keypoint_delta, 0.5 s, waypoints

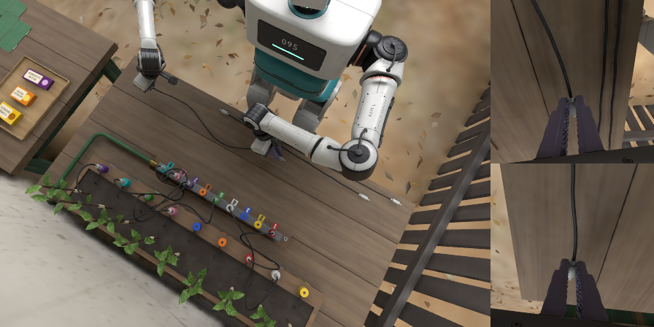R -398 982 567, -34 92 19, -52 -1 -86, 11. L 105 975 271, 33 92 -20, 49 2 87, 11. Base. Camera 1040, -2 97 24, 100 2 0

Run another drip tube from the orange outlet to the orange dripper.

R521408442570517403574512428 L509372416383519517401514534 B500500500
